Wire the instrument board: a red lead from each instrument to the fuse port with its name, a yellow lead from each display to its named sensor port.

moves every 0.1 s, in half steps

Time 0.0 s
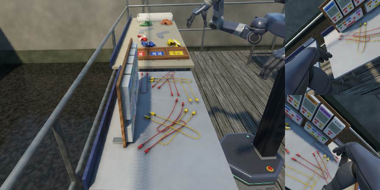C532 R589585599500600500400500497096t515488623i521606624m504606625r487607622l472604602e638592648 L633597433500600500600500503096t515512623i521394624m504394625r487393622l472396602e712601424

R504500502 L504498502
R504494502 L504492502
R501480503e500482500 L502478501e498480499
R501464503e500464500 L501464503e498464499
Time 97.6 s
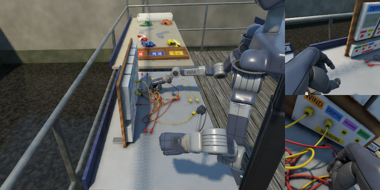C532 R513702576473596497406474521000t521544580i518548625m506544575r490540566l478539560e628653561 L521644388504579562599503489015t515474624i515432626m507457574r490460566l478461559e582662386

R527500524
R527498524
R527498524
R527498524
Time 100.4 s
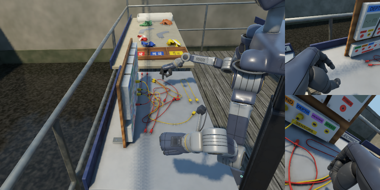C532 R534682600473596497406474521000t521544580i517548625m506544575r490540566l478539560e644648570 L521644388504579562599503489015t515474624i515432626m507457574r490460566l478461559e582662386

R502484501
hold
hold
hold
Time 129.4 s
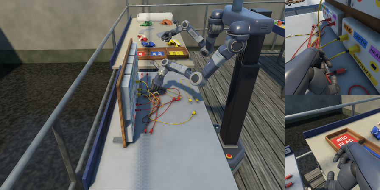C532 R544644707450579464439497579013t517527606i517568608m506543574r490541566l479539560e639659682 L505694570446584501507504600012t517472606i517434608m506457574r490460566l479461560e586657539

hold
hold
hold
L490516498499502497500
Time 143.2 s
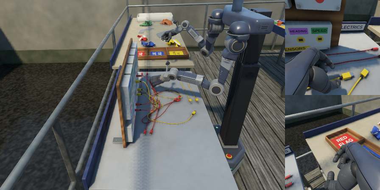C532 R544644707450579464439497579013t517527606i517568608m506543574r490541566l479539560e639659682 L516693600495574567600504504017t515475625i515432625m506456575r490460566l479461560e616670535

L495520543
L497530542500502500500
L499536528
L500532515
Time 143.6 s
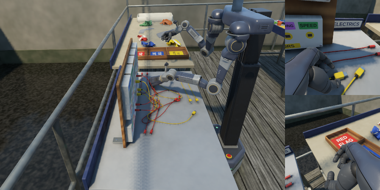C532 R544644707450579464439497579013t517527606i517568608m506543574r490541566l479539560e639659682 L515699608496575567600503502017t515475625i515432625m506456575r490460566l479461560e612670537

L501524507
L502512501
hold
L503506499t497500499
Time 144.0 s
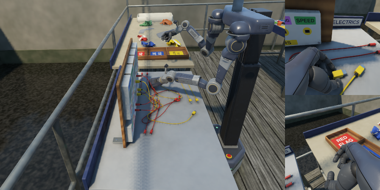C532 R544644707450579464439497579013t517527606i517568608m506543574r490541566l479539560e639659682 L515702609496574567600504502016t517475625i515432625m506456575r490460566l479461560e612669537

L503506499
Lt497494500i500504500
Lt498496500i500505500
Lt498496500i500505500
Lt497494500i500505500
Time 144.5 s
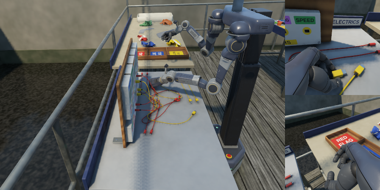C532 R544644707450579464439497579013t517527606i517568608m506543574r490541566l479539560e639659682 L515702610496574567600503502012t518473625i515436626m506457574r490460566l479461560e612669537

Lt497495500i500505500
Lt497494500i500506500
Lt497493499i501506500
Lt497497499i500503500
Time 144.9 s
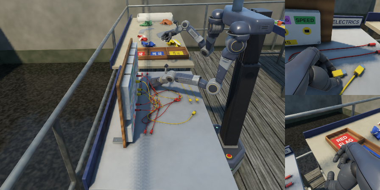C532 R544644707450579464439497579013t517527606i517568608m506543574r490541566l479539560e639659682 L515702610496574567600504502007t518470625i516441626m506457575r490460566l479461560e612669537

Lt498488496i502510496m500500499r500500498l500500499
Lt499478493i503519492m500500497r500500497l500500497
L503502497t500472489i505525488r500500497
L503482497m500500497r500500497l501500497
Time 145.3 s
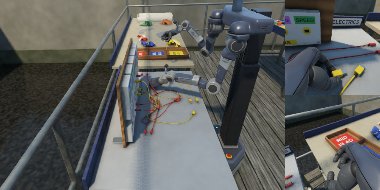C532 R544644707450579464439497579013t517527606i517568608m506543574r490541566l479539560e639659682 L515702610496574567600504502004t518468625i516442625m506456572r490460564l479461557e612669537

L503456497500498500500m500500497r500500497
L505430493500488500500t500481493i504519492m500500497r500500497l501499498
L508420492500476500500t499488497i502512496m500500497r500500497l500500498
L510426491500470500500t499486496i501514495m500500497l500500498
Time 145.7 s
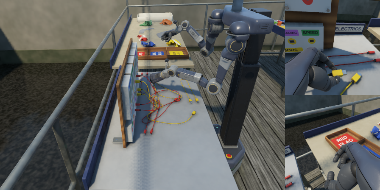C532 R544644707450579464439497579013t517527606i517568608m506543574r490541566l479539560e639659682 L515689609490574566599503511004t517468624i518442626m507456569r490460560l479460555e613670538

L511438489500466500500t501483495i500517494m500500497r500499497l500500498
L511448489500464500500t503480493i503519492m500500497l500499498
L509454489500462500500t503478492i504521491m500500497
L508458486500462500500t503476491i504523490r499499498l500499499e487496510
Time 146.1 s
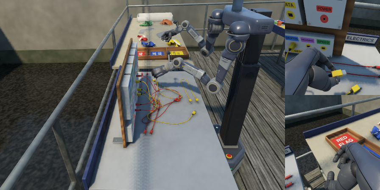C532 R544644707450579464439497579013t517527606i517568608m506543574r490541566l479539560e639659682 L517677607473575561593503537004t517468625i516442626m507456565r490459558l479460552e614670541

L506464485500464500500t503473489i504525488m500499498l500499499
L505470483500464500500r500499499
L505472483500464500500i502526488r500498499
L505472478500464500500t503476491i502523489
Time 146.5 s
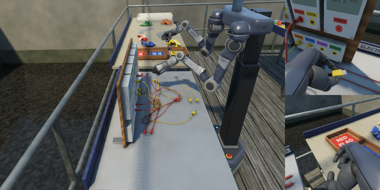C532 R544644707450579464439497579013t517527606i517568608m506543574r490541566l479539560e639659682 L517670603457575551579503561004t517468624i517442626m507455563r490458556l478459551e611669543

L504474476500464500500t504474490i503525488
L504474471500462500500i504526488
L503476467500462500500t504477492i503523490
L504480465500464500500t503480493i503519492
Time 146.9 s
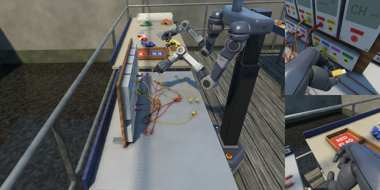C532 R544644707450579464439497579013t517527606i517568608m506543574r490541566l479539560e639659682 L517665596444574537558503581004t519468625i516442626m507455563r490457556l478459551e607667548

L502486464498464499500t501482494i503517493
L502500464498464499500t500488496i502512496
L501514463500464500500
L501532463500464500500t499488497
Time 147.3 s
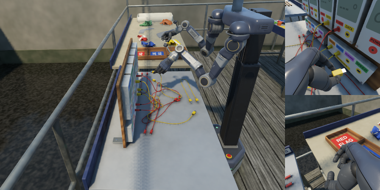C532 R544644707450579464439497579013t517527606i517568608m506543574r490541566l479539560e639659682 L517665588437575520534504594005t519468624i516441626m507455563r490457556l478459551e605665552

L499546462500464500500
L490558463500464500500
L476564466500466500500
L454556476500474500500
